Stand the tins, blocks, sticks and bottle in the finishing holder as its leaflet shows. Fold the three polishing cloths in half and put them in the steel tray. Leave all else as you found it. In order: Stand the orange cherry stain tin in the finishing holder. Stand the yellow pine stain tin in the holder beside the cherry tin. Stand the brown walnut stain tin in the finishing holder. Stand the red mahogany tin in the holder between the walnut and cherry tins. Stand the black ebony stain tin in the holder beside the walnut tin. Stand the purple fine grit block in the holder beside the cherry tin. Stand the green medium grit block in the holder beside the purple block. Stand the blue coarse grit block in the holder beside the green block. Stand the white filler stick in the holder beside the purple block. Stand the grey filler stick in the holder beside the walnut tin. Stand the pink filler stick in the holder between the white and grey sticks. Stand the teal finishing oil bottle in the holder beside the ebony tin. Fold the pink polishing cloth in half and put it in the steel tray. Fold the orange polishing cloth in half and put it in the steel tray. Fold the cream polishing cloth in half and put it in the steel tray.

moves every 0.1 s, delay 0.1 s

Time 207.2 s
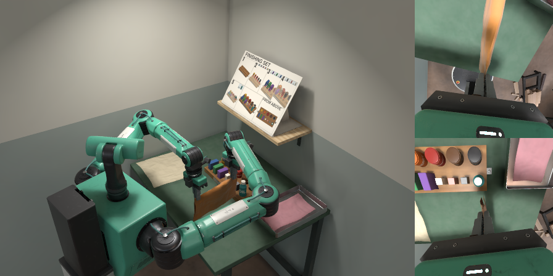C533 R528784608501600498565498424003e550741520 L485785572507599492565489424003e421728647

R516499479499496499500 L519499474499496499500
R516498479499497499500 L520499474498497499500
R516498480499497500500 L520499474498497498500
R515498480500496500500 L519499475498497498500
R514499481 L517499477498497498500
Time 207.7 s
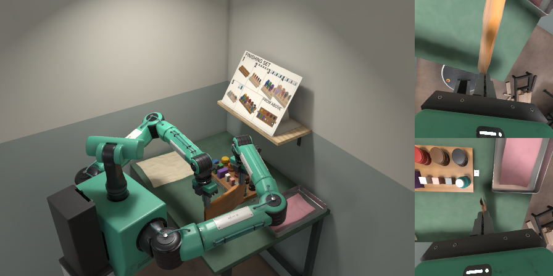C533 R538784596502600497571497429003e556741507 L498785557510599490569485430003e437727636

R512498483499497499500 L515499479499497499500e516499485
R508498488 L511498484499498499500e512497487
R505499492 L507498490499498499500
R502499496500499500500 L503499496
hold
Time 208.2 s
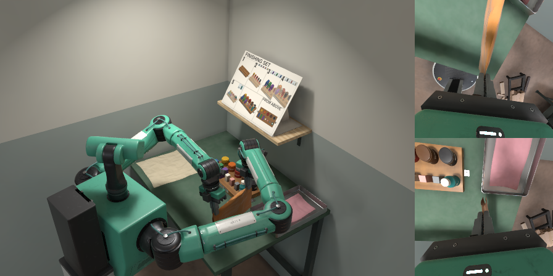C533 R543784589502600497573496432003e557742501 L504784549512599489572483433003e443726630

hold
hold
L498499499
hold
R498499501
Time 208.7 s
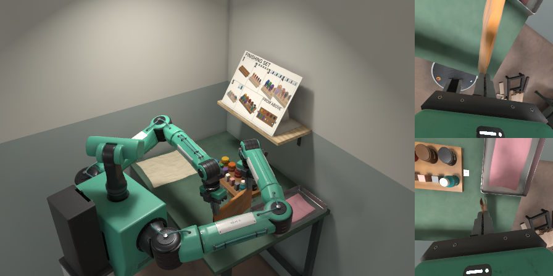C533 R544784589502600497574496433003e557742501 L505784549513599488572483433003e443727630

R497499502
hold
hold
hold
hold
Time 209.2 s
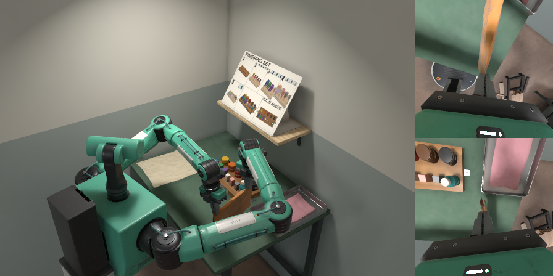C533 R543784590502600497574496433003e557742501 L505784548513599488572483433003e443727630

hold
hold
hold
hold
hold
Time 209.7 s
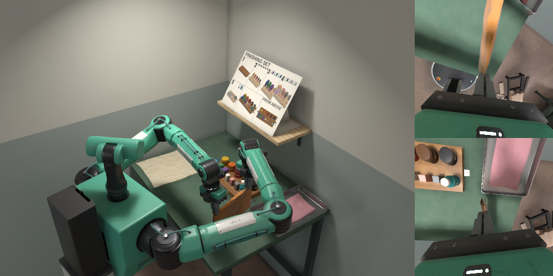C533 R543784590502600497574496433003e557742501 L505784548513599488572483433003e443727630

hold
hold
hold
hold
B501501499
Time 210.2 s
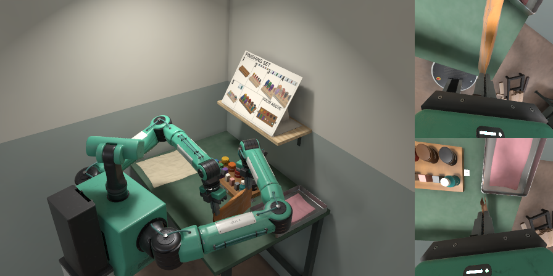C533 R543784590502600497574496433003e557742501 L505784548513599488572483433003e443727630

B508503493
R499499500 B519508483
B532512473
B541516465
L500500502 B548518460
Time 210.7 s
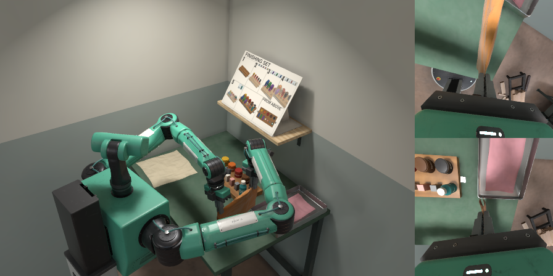C533 R552783590502600497570496428003e560742502 L511784552512599488568483429003e451727635

B550519457
B550518457
B546517460
B539515466
B530512474
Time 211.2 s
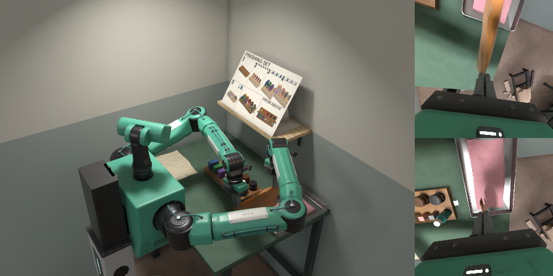C533 R578784592501600496557496418003e572742502 L531785560509599486556483419003e488726653

B518507484
hold
hold
hold
hold
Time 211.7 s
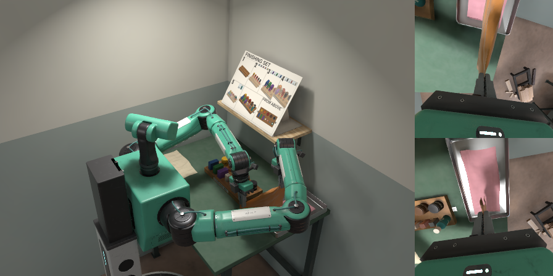C533 R581783591502600497555496416003e573742502 L534784561509599486553483417003e494726655

hold
hold
hold
hold
hold
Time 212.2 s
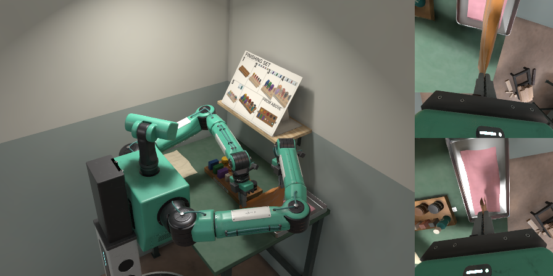C533 R582784591501600496555496416003e573742502 L534784561509599486554483417003e494727655

hold
hold
hold
hold
hold
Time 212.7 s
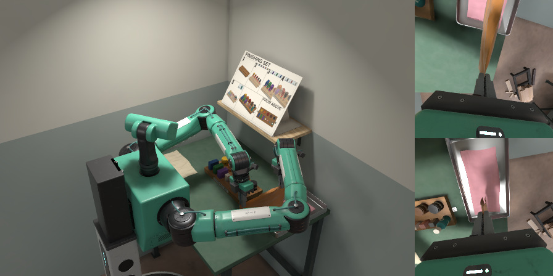C533 R582784591501600496555496416003e573742502 L534784561509599486553483417003e494727655

R505499501 L505499501499500499500
R512500501 L512499502
R519500501 L519500503498500499500
R523500502499500499500 L523500502497500498500
R526499502 L526499502496500498500
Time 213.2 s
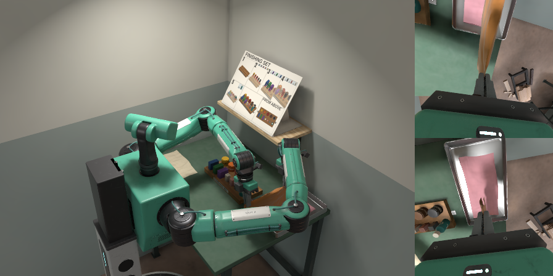C533 R588784591501600496555496416003e573742503 L540785562510598483553480418003e495728655

R526499502 L526499503497500498500
R525499502 L525499503497500497500
R526499501 L525499503497500497500
R526499501500501499500 L526499503497500497500
R526499502 L526499502497500498500e504507495
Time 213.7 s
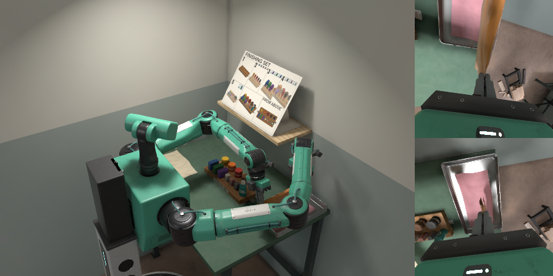C533 R604784592502600495554495416003e573742508 L556785563515596477552473419003e497734653

R525499502499500498500 L526499502497500498500e504506494
R525499502 L525499503497500497500e504507495
R526499502 L525499503497500497500
R525499502 L525498503496500498500
R523500502 L523499502497500498500
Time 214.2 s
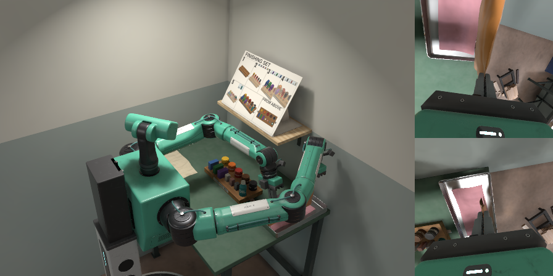C533 R617784593503600495554494416003e572741514 L569785564518594472551467420003e499736651

R521500501 L521499502497500498500
R515499501 L515499501498500498500
R509498500 L509499501
R503498501 L504498500
hold
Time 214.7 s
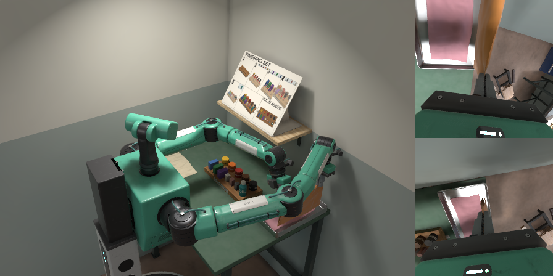C533 R627784594503600495554494416003e571741521 L579785565520593469550463422003e501740647

R499499500499500499500
L498499501
hold
hold
L498499501
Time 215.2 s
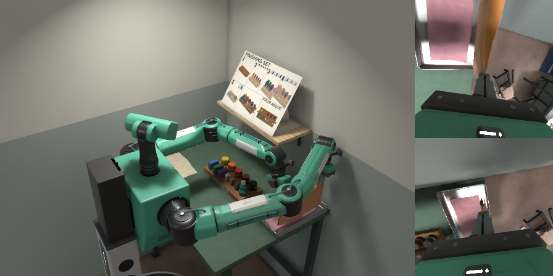C533 R627784594504600494554493416003e571741522 L579785565520593469550463422003e501740647

L497499502
hold
hold
hold
hold
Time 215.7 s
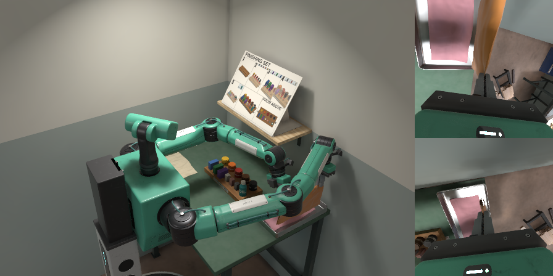C533 R627784594504600494554493416003e571741522 L578785566520593469550463422003e501740648

hold
hold
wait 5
R498499500
R497501502 L498501501499500499500
R497504503501501500500 L498503502
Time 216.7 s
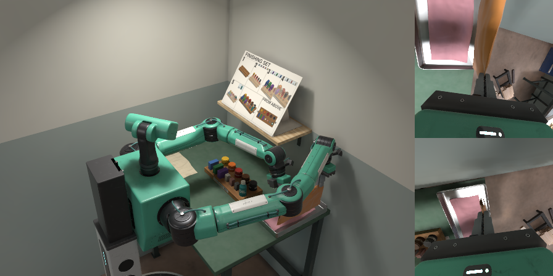C533 R627784594504600494554493416003e571741522 L578785566520593469550463422003e501740648

R496508505 L498506503499499500500
R496510505 L498509503
R496513505 L497512503
R496514503 L497514503e499506503
R496515503 L497515503
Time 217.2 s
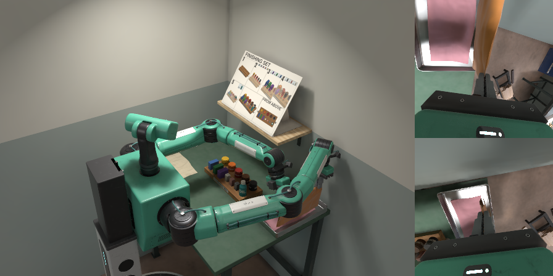C533 R626790596504600495553493416003e571744522 L578790567520593468551462423003e500743650

R497515503 L497515503
R495514505 L495514506
R493512507 L493512508
R492510510 L492511510
R491510512 L491510512
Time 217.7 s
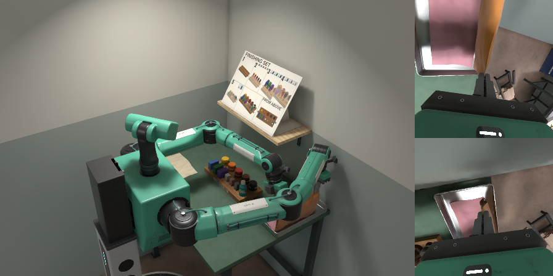C533 R624798599504600495553493416003e571748524 L576798570520592468551462423003e498747654

R491510511 L491510512
R492510510 L492510512
R492510511 L492510510
R491510511 L492510511
R491510510 L492510511
